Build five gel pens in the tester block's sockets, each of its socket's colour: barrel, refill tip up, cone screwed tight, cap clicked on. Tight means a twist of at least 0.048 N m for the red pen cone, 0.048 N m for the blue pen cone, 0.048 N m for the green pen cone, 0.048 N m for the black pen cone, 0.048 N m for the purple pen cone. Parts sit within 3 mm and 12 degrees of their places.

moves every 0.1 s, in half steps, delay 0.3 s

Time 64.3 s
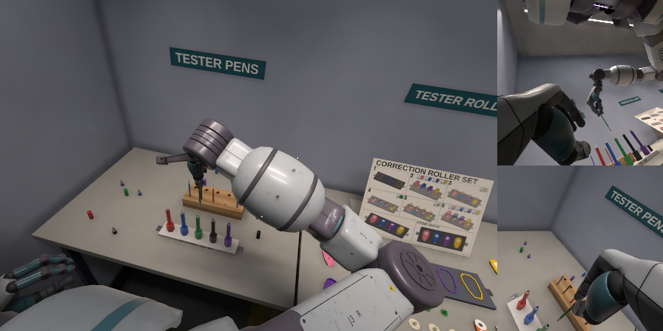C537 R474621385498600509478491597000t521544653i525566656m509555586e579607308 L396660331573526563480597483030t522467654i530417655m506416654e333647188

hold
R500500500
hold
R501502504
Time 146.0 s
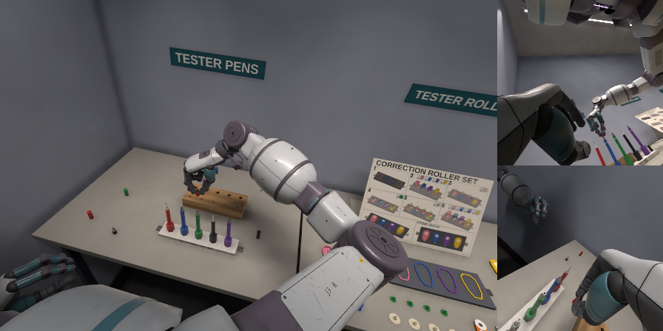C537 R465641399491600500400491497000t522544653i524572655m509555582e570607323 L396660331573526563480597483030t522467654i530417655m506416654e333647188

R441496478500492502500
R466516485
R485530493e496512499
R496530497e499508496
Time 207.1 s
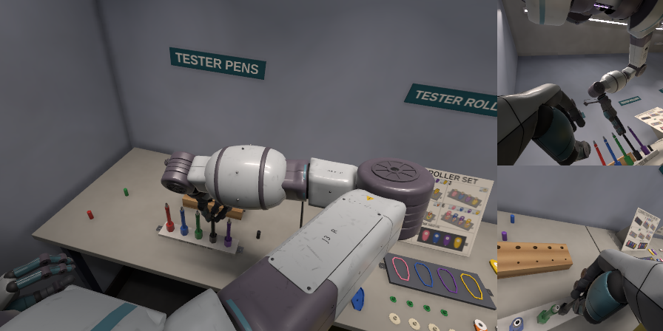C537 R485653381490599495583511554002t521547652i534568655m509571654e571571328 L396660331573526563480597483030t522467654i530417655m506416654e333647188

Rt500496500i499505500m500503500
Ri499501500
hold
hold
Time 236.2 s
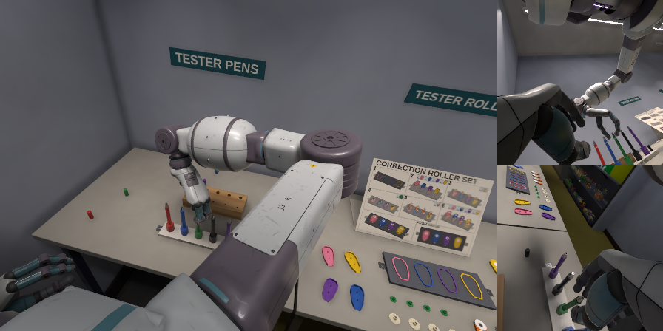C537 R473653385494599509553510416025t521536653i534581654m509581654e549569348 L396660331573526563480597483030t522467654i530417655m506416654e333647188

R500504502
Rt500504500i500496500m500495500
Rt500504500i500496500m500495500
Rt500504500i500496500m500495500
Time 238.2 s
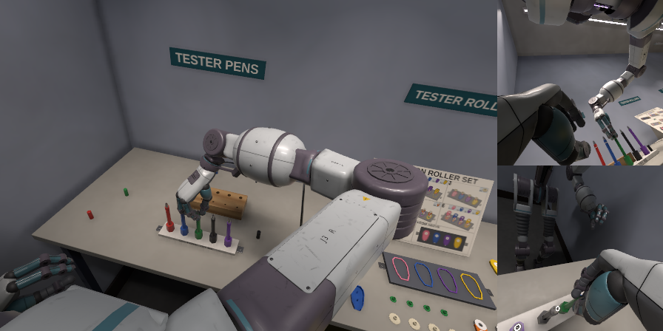C537 R474654385512599502405512470002t521546652i534567654m509570654e572572325 L396660331573526563480597483030t522467654i530417655m506416654e333647188

R500500498504572503500
R500498498502566502500
R500500498502562500500
R500498500502562500500
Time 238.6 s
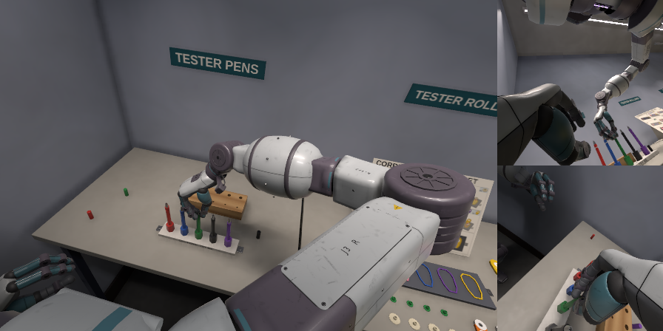C537 R474654385510599496405511530002t521546652i534567654m509570654e578565316 L396659331573526563480597483030t522467654i530417655m506416654e333647189

R500498500502562500500
R500500500502562500500
R498500500502564500500
R498500500500568498500
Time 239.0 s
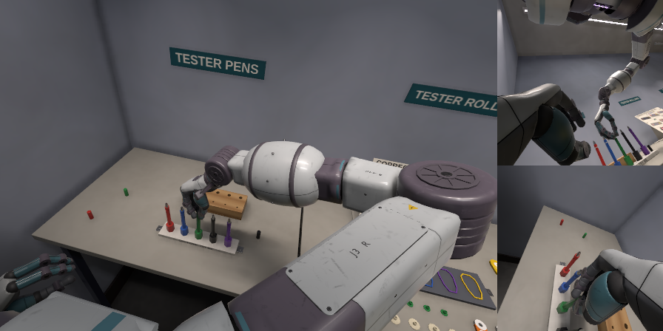C537 R473654384507599492429511570002t521546652i534567654m509570654e580562313 L396660331573526563480597483030t522467654i530417655m506416654e333647188

R498498500500574498500
R498500500500578498500e478512536
R498500500500586498500
R498500500500594498500e454508566
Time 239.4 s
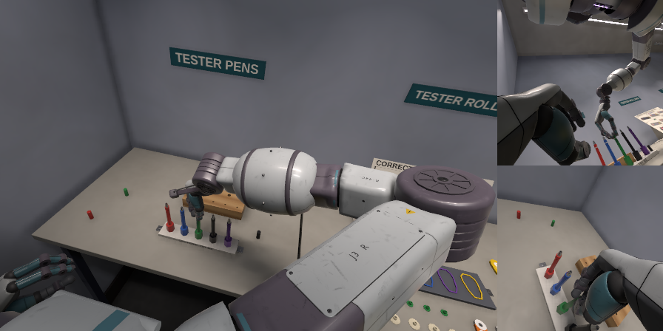C537 R473654384502599489473511596002t521546652i534567654m509570654e579566315 L396660331573526563480597483030t522467654i530417655m506416654e333647188

R498500502500602498500
R498500502499608496500e429512585
R498500500499596496500
R496500499499572496500t501513496m499493497e448512555
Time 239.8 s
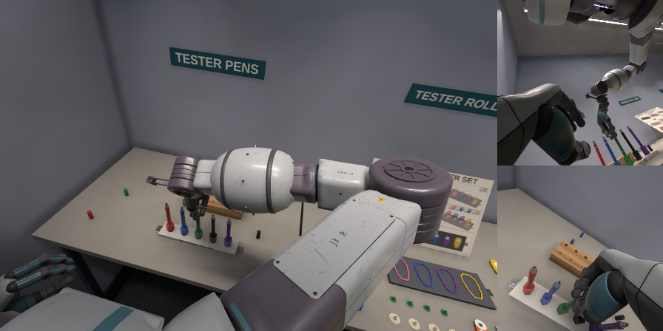C537 R473654384494599490541511590002t521546652i534567654m509570654e571569328 L396660331573526563480597483030t522467654i530417655m506416654e333647188

R498502498498542498500t500506498i499498499m500497499
R500500498498516498500t500499500i500501500m501500500
Rm500501500
hold
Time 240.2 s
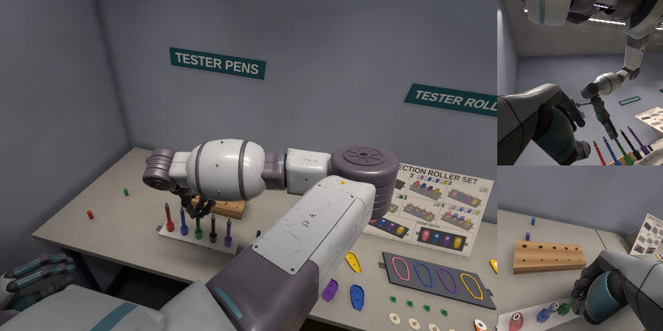C537 R472654385490599495582511555002t521546653i534567654m509570654e561571338 L396660331573526563480597483030t522467654i530417655m506416654e333647188

Rt500500499i500501500m500501500
Rt500498500i500502500m500502500
R500500500t500494500i500507500m500506500
Rt500492501i500511500m500508500
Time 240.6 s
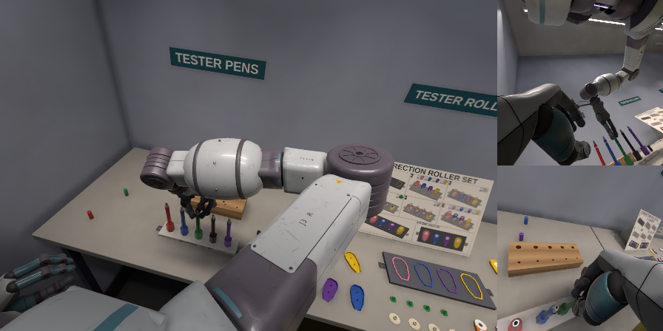C537 R472654385491599494583511554006t521544653i534569654m509572654e560571339 L396660331573526563480597483030t522467654i530417655m506416654e333647188

Rt500495501i500512500m500508500
Ri499506500m500503500
Ri500500501
Ri500498501m500498500
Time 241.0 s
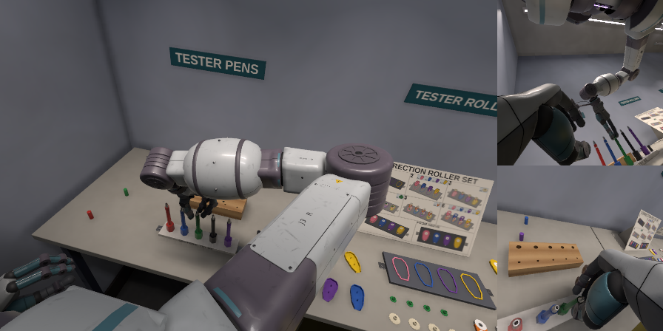C537 R472654385491599494583511554022t521537653i534579654m509580654e560571339 L396660331573526563480597483030t522467654i530417655m506416654e333647188

R500498500500486500500
R500498500500462500500
R502496498500434500500e540480457
R502494498500408500500
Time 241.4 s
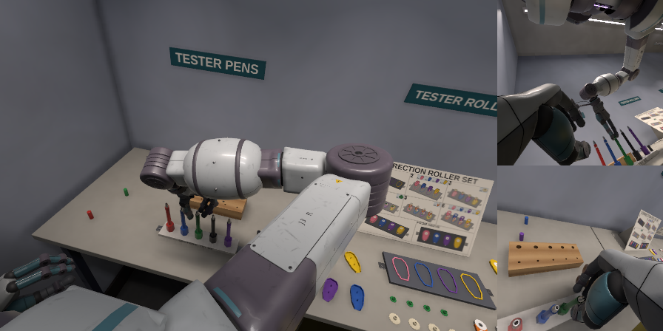C537 R472653385491599494581511558022t521537654i534580655m509579654e560571339 L396660331573526563480597483030t522467654i530417655m506416654e333647188

R502492498500396502500e565480422
R502494498500396502500e564484419
R504494499502402502500
R502494500501412504500e542490437
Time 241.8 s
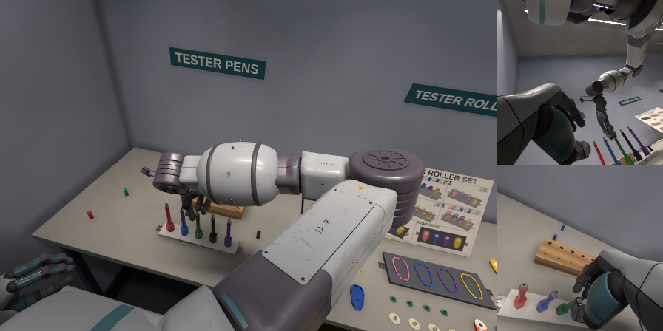C537 R472653384497599489532511594022t521537654i534580655m509579654e571567327 L396660331573526563480597483030t522467654i530417655m506416654e333647188

R502498500499420504500
R502496502500426502500e519480469
R502498502500432502500e505468485
R502496502499436504500
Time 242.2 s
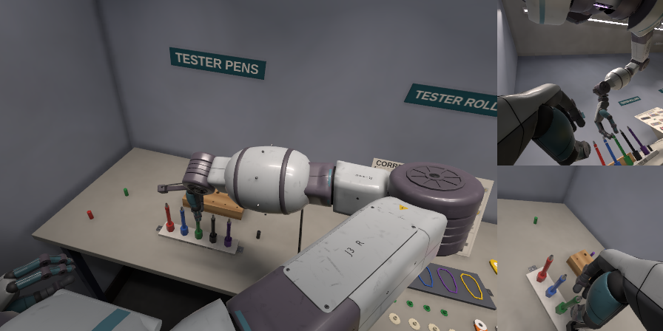C537 R473651384505599490465511593022t521537654i534580655m509579654e579564315 L396660331573526563480597483030t522467654i530417655m506416654e333647188

R502496502499438504500
R502500500498438502500
R500500500498436502500e491496514
R500500502498436502500
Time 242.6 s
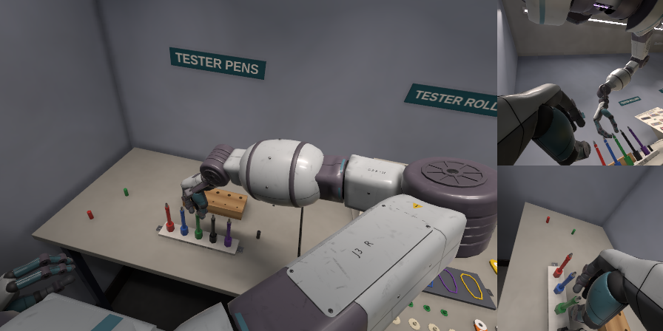C537 R473651384508599493425510565022t521537654i534580655m509579654e580560312 L396660331573526563480597483030t522467654i530417655m506416654e333647188

R500500502500436500500
R500504500498430500500e483536533
R500502500498422502500
R498502502498414502500e467530550
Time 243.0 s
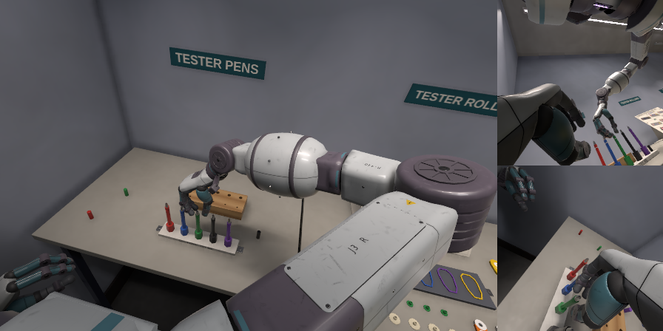C537 R474651385510599498403511523022t521537654i534580655m509579654e578562316 L396660331573526563480597483030t522467654i530417655m506416654e333647188

R498502502498404500500
R498502502498396498500e445516570
R498506502498390498500
R496504501498388498500e432504572
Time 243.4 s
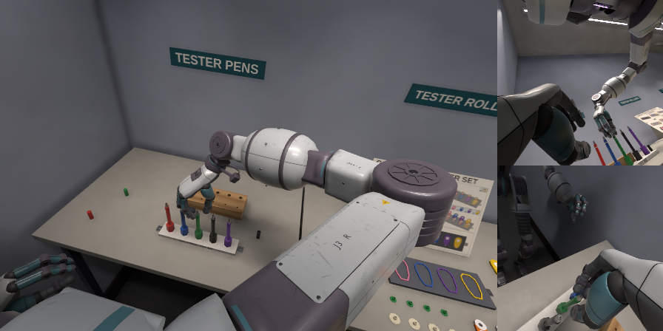C537 R474651385509600505409510459022t521537654i534580655m509579654e572569326 L396659331573526563480597483030t522467654i530417655m506416654e333647188

R496506501498388498500e431494565
R498506502499388496500
R498508500501388496500e441490549
R498506500501396496500t500504500i500496500m500498501e451484539
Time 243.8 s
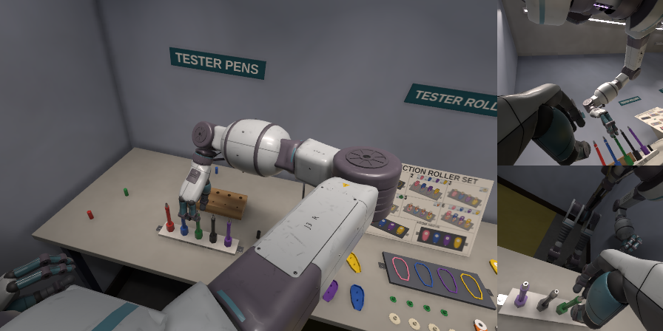C537 R473652386501599510470510405022t521537654i534580655m509579654e559571340 L396659331573526563480597483030t522467654i530417655m506416654e333647188

R500502500501418496500t500506500i500494500m500495501
R498504500501444496500i500494500m500495500
R500502502501474496500t500505500i500494500m500494500
R500500500t500505500i500494500m500494500
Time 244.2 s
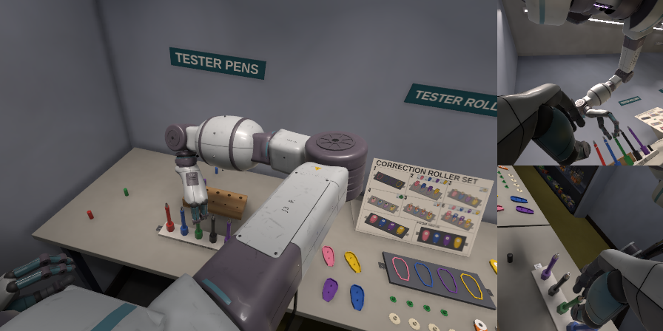C537 R472653385494599509543511410016t521540654i534576655m509577655e550570347 L396660331573526563480597483030t522467654i530417655m506416654e333647188

Rt500505500i500493500m500494500
R500500500500500500500t500501499i500493499m500498499
Rt501507498i499497499m499497498
Rt501514495i498496497m499494496
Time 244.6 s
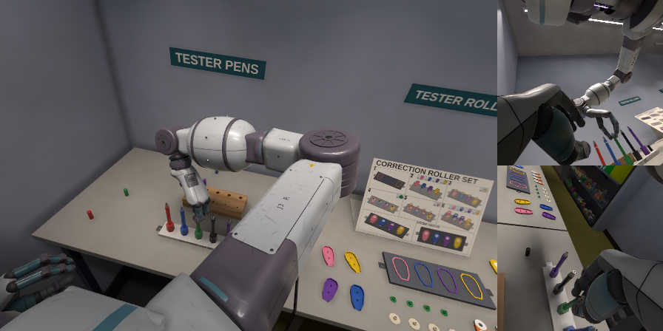C537 R473653386494599509553510416006t521544654i534570656m509571656e548569349 L396660331573526563480597483030t522467654i530417655m506416654e333647188

R500500500500510500500t502515495e500494498
R502500500500532500500t501512496e505498495
R502500500500558500500i499494498m500494498
R502502498500586500500t501512496i498492497m500493497e531516478
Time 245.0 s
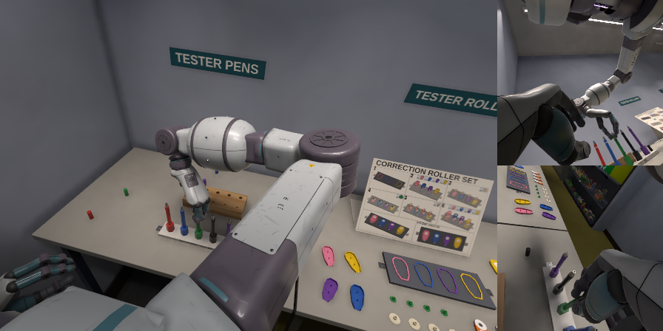C537 R472654385494599509551510414002t522547653i534569655m509570654e548569348 L396660331573526563480597483030t522467654i530417655m506416654e333647188

R502500500500604500500t501514495m500492497e544512466
R504500501500612500500t501515495i498491497e556510455
R504500501502614502500e562508446
R502500498502614502500
